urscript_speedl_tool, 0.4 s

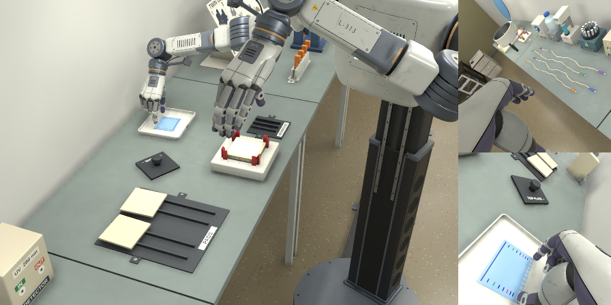R -258 1014 1643, 0 100 0, -25 0 -97, 36, tips 15 12 124, 15 82 125, 6 44 74, -10 40 66, -22 40 60. L 12 534 866, 0 100 0, 66 0 75, 96, tips 15 12 123, 21 -106 124, 4 -106 125, -13 -107 122, -28 -104 102. Base. Camera 1051, -1 58 81, 100 2 0

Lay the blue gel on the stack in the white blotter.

speedl(in_tool([-0.002, 0.002, 0.043, 0.00, 0.00, 0.00]), a=5) # right
rq_move(159) # right
set_thumb([0.000, 0.000, 0.000]) # right
set_index([0.000, 0.000, 0.000]) # right
set_middle([0.000, 0.000, 0.000]) # right
set_ring([0.000, 0.000, 0.000]) # right
set_little([0.000, 0.000, 0.000]) # right
speedl(in_tool([0.000, 0.000, 0.000, 0.00, 0.00, 0.00]), a=5) # left
rq_move(0) # left
set_thumb([0.000, 0.000, 0.000]) # left
set_index([0.000, 0.000, 0.000]) # left
set_middle([0.000, 0.000, 0.000]) # left
set_ring([0.000, 0.000, 0.000]) # left
set_little([0.000, 0.000, 0.000]) # left
set_base([0.000, 0.000, 0.000])
